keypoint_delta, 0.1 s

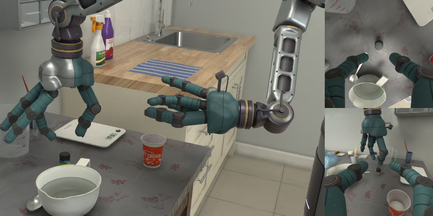R 11 419 1145, -100 0 6, 6 0 100, 57, tips 0 -44 232, 37 164 206, 0 41 235, -37 164 206. L -249 510 1148, -4 100 6, 89 0 46, 56, tips 0 44 232, 37 -164 207, 0 -41 235, -37 -164 207. Camera 641, 2 34 94, 100 -7 0

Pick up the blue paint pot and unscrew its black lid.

R500500500499500495500500504t500500500i500500500m500500500r500500500 L497505504497500498505500502t500497500i500501501m500505499r500501501
